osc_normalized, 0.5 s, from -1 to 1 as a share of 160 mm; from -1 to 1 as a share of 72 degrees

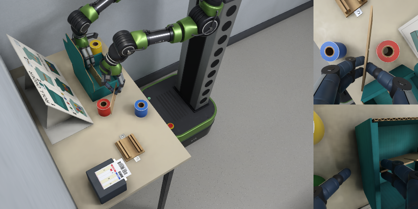R 555 -101 46, 0 36 -93, 0 93 36, 53, tips 0 -36 145, 12 35 147, -12 35 147. L 553 180 130, 4 26 -96, 78 -62 -13, 0, tips 0 7 145, 12 -8 146, -12 -7 146. Base. Camera 879 905 1152, -35 -46 -82, -84 54 6

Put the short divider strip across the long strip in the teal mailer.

[0.000, 0.000, 0.000, 0.000, 0.000, 0.000, 0.16, 0.000, 0.000, 0.000, 0.000, 0.000, 0.000, 0.000, 0.000, 0.000, -0.139, -0.751, 0.030, -0.004, -0.001, -0.462, 1.00, 0.000, 0.000, 0.000, 0.000, 0.000, 0.000, 0.000, 0.000, 0.000, 0.000, 0.000, 0.000]
